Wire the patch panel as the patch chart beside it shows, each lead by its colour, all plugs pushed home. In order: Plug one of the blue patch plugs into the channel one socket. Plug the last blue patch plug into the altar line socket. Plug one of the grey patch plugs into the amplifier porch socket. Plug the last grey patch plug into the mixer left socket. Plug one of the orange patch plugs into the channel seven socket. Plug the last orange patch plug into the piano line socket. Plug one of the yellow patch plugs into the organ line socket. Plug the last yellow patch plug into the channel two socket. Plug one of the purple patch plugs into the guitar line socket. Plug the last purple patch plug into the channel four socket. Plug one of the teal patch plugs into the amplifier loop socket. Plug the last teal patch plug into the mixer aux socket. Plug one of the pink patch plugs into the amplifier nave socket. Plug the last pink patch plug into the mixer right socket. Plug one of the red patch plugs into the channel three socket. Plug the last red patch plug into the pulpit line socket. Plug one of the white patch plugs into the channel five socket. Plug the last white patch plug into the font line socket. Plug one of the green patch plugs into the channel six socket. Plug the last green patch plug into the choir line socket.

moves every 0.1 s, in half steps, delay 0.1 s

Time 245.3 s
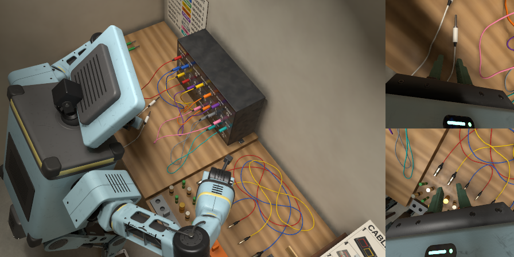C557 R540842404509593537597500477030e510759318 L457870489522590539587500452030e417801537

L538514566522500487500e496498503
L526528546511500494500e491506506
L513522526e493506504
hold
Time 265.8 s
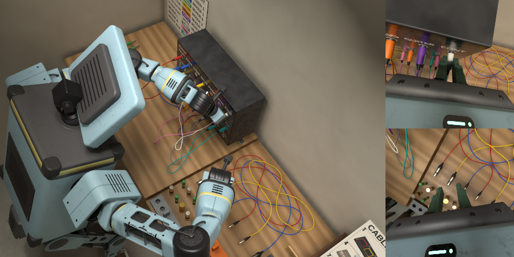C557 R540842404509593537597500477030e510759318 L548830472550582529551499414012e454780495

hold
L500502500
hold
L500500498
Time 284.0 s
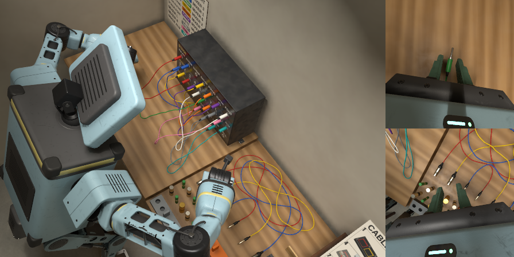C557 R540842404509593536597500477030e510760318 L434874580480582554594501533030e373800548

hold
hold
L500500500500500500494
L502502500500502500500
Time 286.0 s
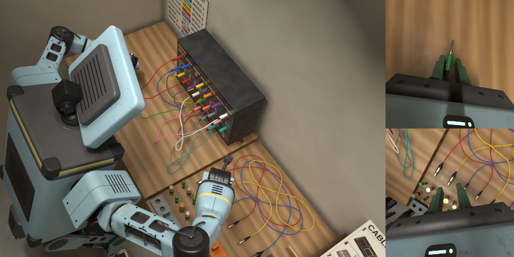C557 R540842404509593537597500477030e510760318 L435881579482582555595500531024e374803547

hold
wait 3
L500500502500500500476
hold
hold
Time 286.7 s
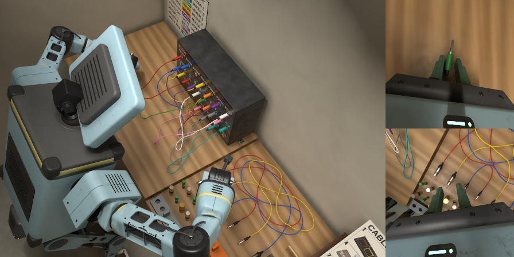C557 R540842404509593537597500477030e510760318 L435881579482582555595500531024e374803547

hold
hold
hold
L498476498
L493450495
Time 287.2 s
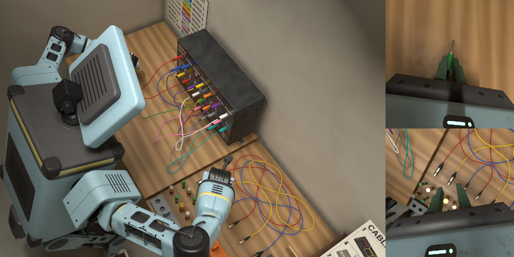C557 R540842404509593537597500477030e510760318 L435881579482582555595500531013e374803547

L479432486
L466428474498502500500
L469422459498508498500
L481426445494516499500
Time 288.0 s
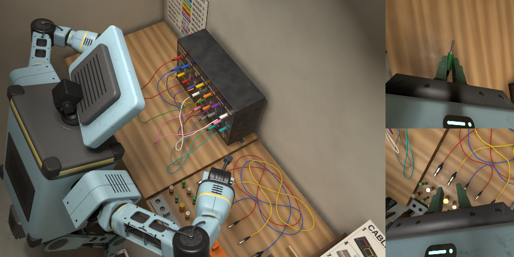C557 R540842404509593537597500477030e510760318 L431854561494585552599500512013e359794547

L558450403486548501500
L559448400486550501500
L558450405486548503500
L557452409488544502500
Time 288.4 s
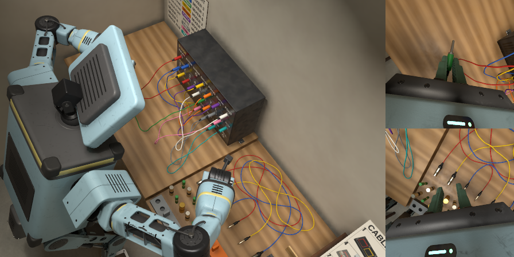C557 R540842404509593537597500477030e510759318 L443843540511590543597500477013e365791548

L556454415489542504500e560482506
L553456420491540504500e567478501
L561454420493542504500e577480497
L573450418495546503500e586480493
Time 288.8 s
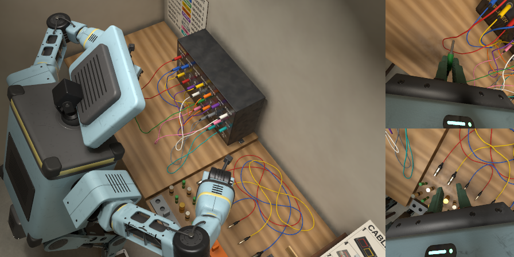C557 R540842404509593536597500477030e510760318 L457832520521593530583500444013e383786549

L587450425498548500500e593480485
L598454441503544493500e589478478
L609464474511532485500
L613476506518522476500
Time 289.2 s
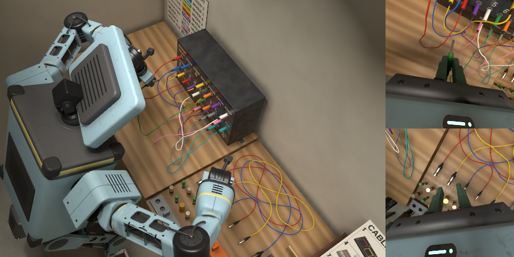C557 R540842404509593536597500477030e510759318 L474823508530592524564500423013e398783546

L606494530517516474500
L593508538514510477500
L580522541509506484500e519514492
L566534536506506491500
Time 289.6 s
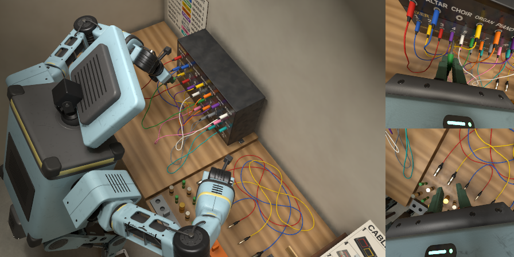C557 R540842404509593536597500477030e510759318 L498823514548583530555499416013e409785543

L554538534503506495500
L540538529502504498500
L522524520
hold
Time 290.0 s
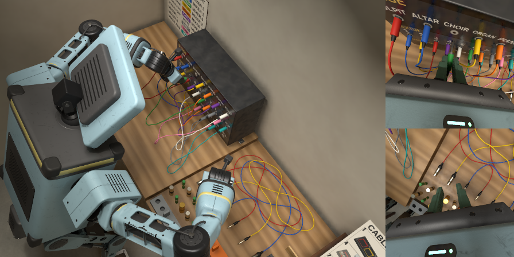C557 R540842404509593536597500477030e510759318 L507829520550581530552499414013e411788541

hold
hold
hold
hold
L505500503
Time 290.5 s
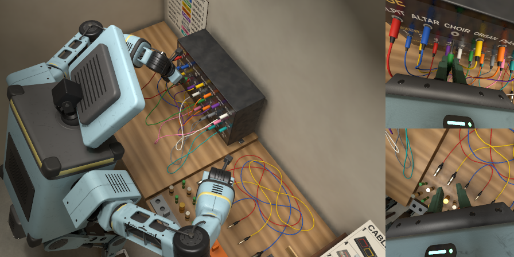C557 R540842404509593537597500477030e510759318 L507829520550581530552499415013e411789541

L509502506
L514502509
L516500511
L519498513
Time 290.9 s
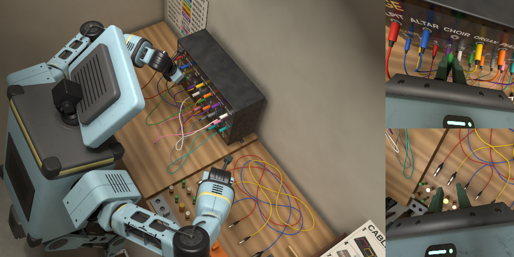C557 R540842404509593537597500477030e510759318 L510830522550581530552499415013e413789541

L521500514
L524500518
L524500518
L526500519
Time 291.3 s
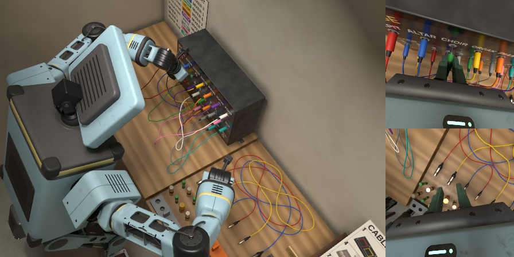C557 R540842404509593537597500477030e510759318 L514830524550582529552499414013e416789539

L526500519e515492493
L527500521
L522502518
hold
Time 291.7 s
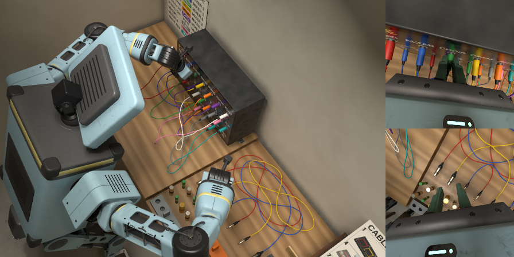C557 R540841404509593537597500477030e510760318 L517830526549582529552499414013e418788538

L515500513
L508500511
L503500505
L501500506
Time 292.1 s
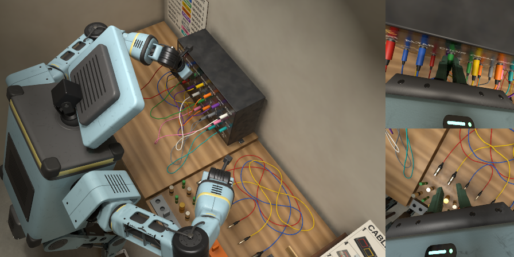C557 R540842404509593537597500477030e510760318 L517830526549582529552499414013e417788538

hold
hold
L500500500500500500500
hold
hold
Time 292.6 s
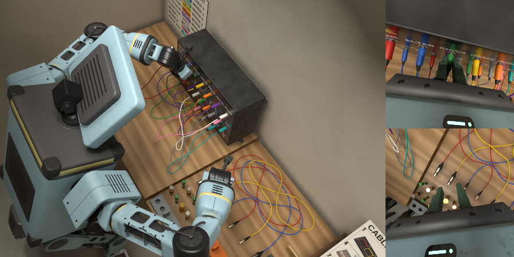C557 R540842404509593537597500477030e510760318 L517830526550582529552499414013e417788538

hold
L500500500500500500517
hold
hold
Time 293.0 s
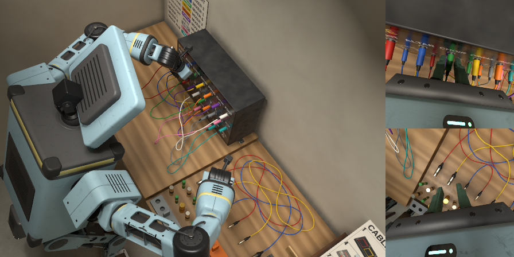C557 R540842404509593537597500477030e510760318 L517830526550582529552499414030e417788538

hold
L495492497502500500500
L482470491502500498500
L467452478503498495504
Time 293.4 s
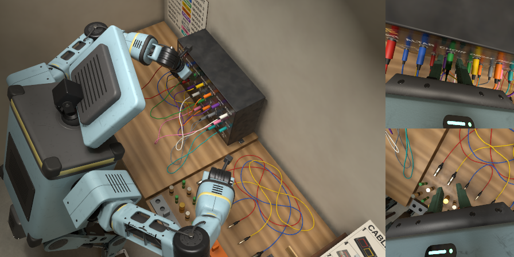C557 R540842404509593537597500477030e510760318 L516828525550582529551499414030e417788539

L452450453506498491500
L440462426510500488507e480484510
L437478409513500483500e489492506
L436490403514498479521e505500497
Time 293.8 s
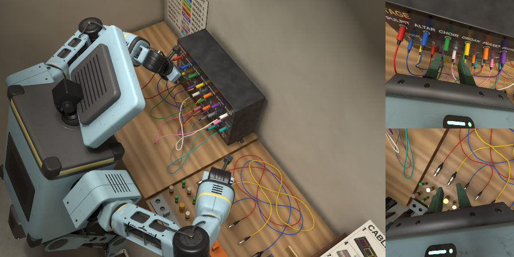C557 R540842404509593537597500477030e510760318 L503819511558574535552500415039e412784541

L433492401512498479500e520502490
L433484411511498484540e529496484
L440476435507500493540e524490487
L458474462502500498536e514484491
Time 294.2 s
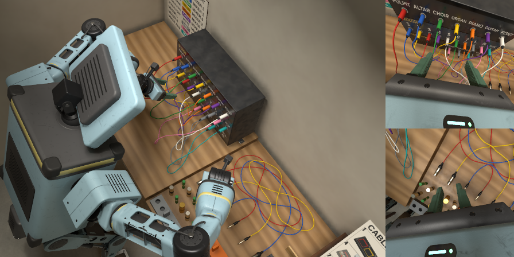C557 R540842404509593537597500477030e510759318 L489815493566563541553500415089e416783539

L478486484
hold
hold
hold
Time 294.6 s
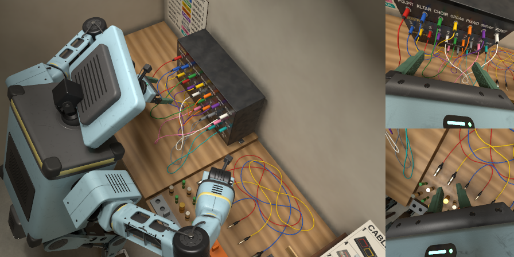C557 R540842404509593537597500477030e510760318 L486813491566563541553500415110e417782539

hold
hold
hold
hold
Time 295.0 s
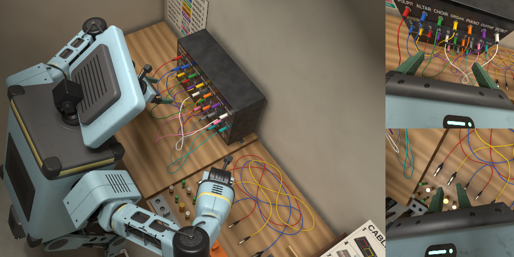C557 R540842404509593537597500477030e510760318 L486813491566564541553500415110e417782539

hold
hold
hold
hold
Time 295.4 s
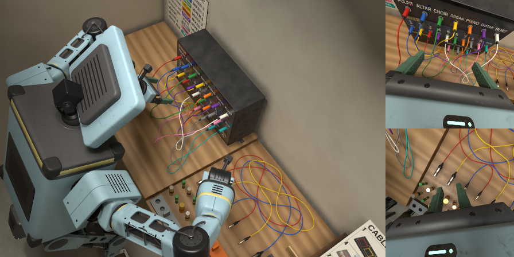C557 R540842404509593537597500477030e510760318 L486813491566564541553500415110e417782539

done
